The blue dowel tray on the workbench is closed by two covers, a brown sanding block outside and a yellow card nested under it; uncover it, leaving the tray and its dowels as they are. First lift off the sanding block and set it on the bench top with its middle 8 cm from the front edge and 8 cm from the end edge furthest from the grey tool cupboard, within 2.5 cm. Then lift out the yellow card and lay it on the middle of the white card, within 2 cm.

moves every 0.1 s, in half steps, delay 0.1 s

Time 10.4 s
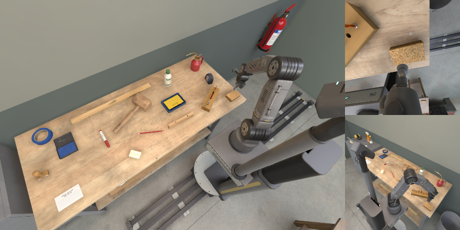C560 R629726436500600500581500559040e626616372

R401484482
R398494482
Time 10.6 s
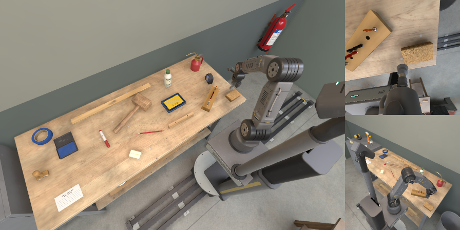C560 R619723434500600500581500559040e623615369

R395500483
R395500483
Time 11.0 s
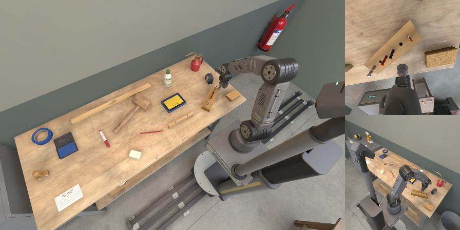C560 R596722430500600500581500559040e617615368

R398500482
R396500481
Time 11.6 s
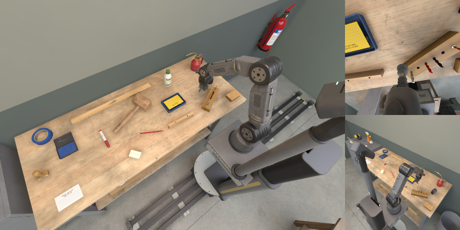C560 R561722423500600500581500558040e605618371

R398502482
R398508482
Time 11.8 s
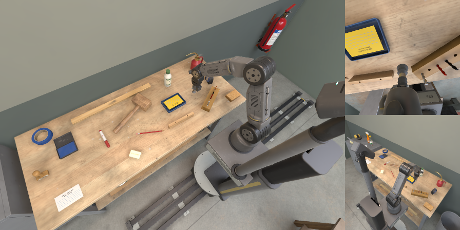C560 R550722421500600500581500559040e600620372

R401516482
R408530485
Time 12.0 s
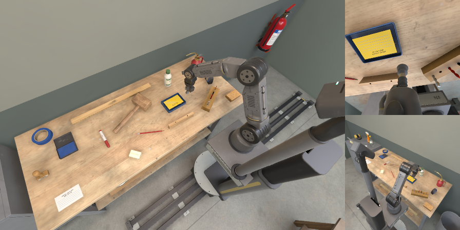C560 R538723419500600500581500559040e594623374

R420542486
R443540489
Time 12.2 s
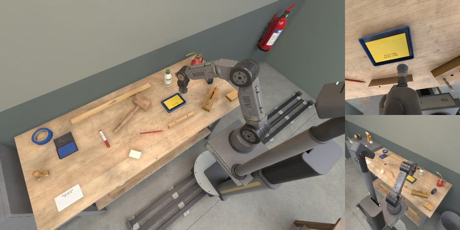C560 R528726417501600500581500559040e587628376

R466530494
R484516498
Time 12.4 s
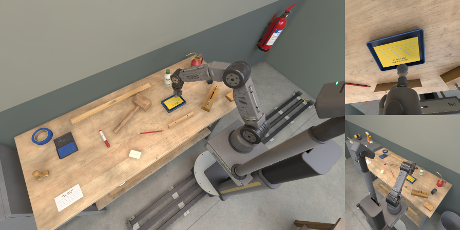C560 R521730416501600500581500559040e582632377

R496508499
R500502500
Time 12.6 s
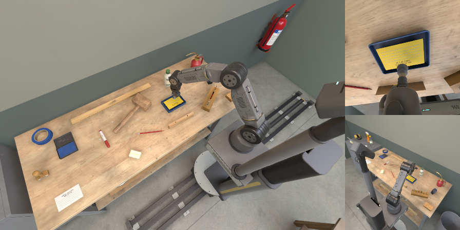C560 R519732416500600500581500558040e580634378

hold
hold
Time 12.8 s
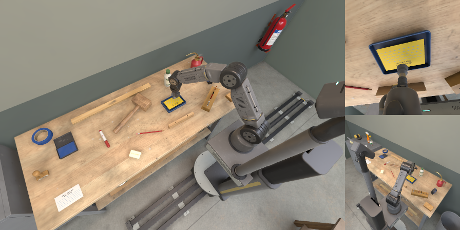C560 R519733416500600500581500559040e580634378

R500512500500500500460
R500528500
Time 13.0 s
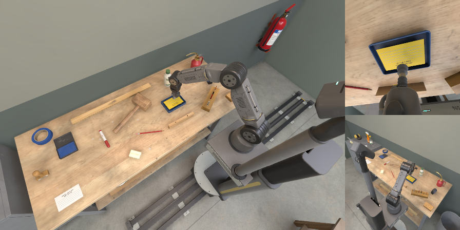C560 R519733416500600500581500559040e580634378

R500542500
R500546500
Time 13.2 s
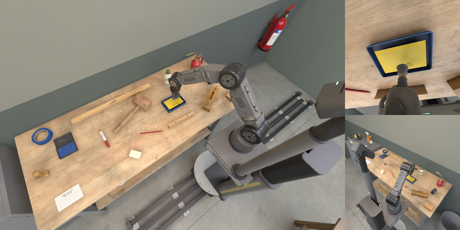C560 R519737416500600500581500559040e579635378

R500538500
R500526500
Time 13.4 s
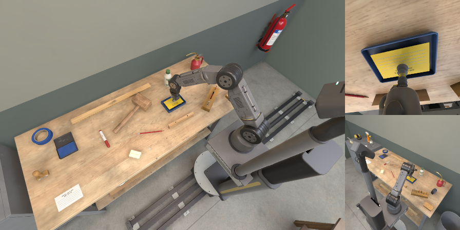C560 R519742416500600500581500559000e577638380

R500518500
R500514500
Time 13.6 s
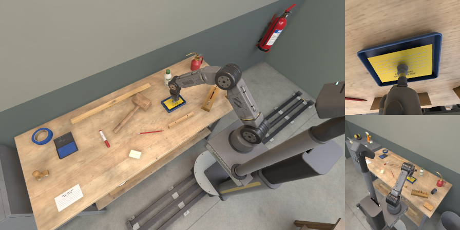C560 R519744416500600500581500559000e576639380

R500508500
hold
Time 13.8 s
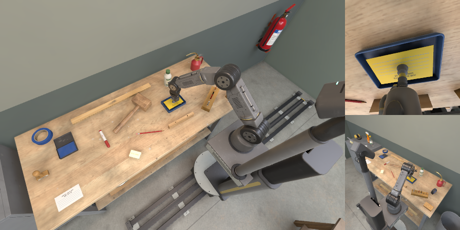C560 R519745416500600500581500559000e576640381

hold
hold
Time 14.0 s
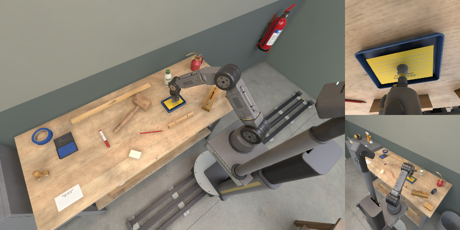C560 R519745416500600500581500559000e576640381

hold
R500498500
R500488500
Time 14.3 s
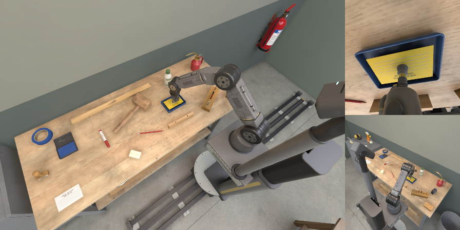C560 R519745416500600500581500559000e576640381

R500472500
R501456498
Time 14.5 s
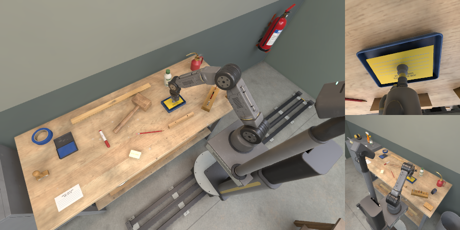C560 R519744416500600500581500559000e576639380

R500444500
R500436500
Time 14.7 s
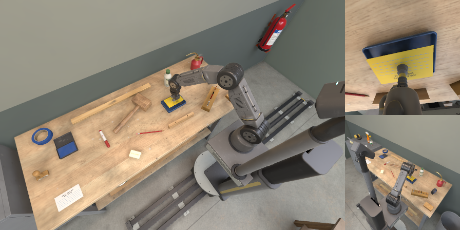C560 R519738416500600500581500558000e578637379

R500446500
R500466500
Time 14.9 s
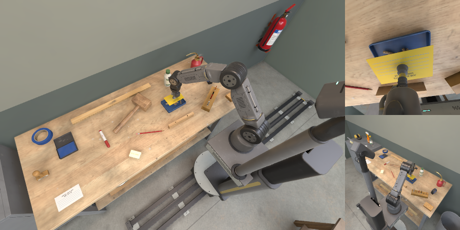C560 R519731416500600500581500559000e580634377

R499484502
hold
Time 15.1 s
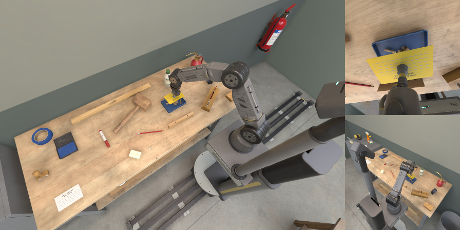C560 R519728416500600500581500559000e581632376

hold
hold
B500502500
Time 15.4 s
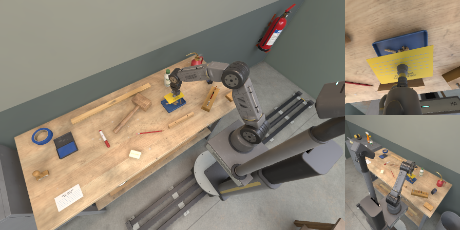C560 R519728416500600500581500559000e581632376

B500508500
B500516500
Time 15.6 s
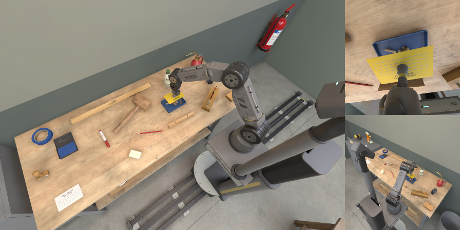C560 R518728415500600500581500559000e581632376

B500526500
B500534500
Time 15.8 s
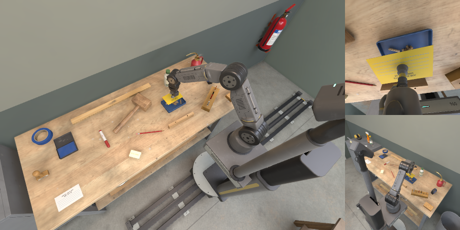C560 R515728413500600500581500559000e579632374

B500541500
B500548500
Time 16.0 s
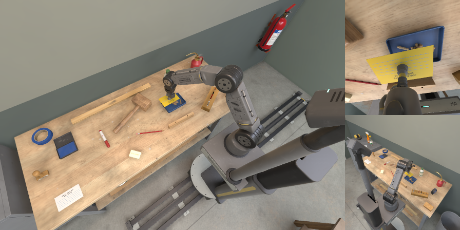C560 R508728408500600500581500559000e573632370

B500554500
B500558500
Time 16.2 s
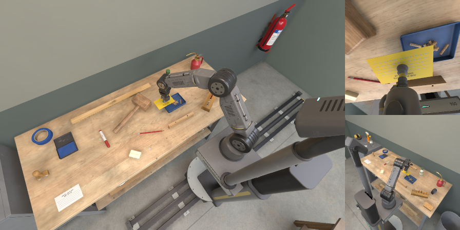C560 R499728402500600500581500559000e564632364

B500562500
B500566500
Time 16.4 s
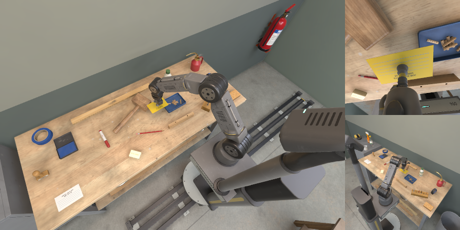C560 R488728394500600500581500559000e554632357

B500568500
B500568500
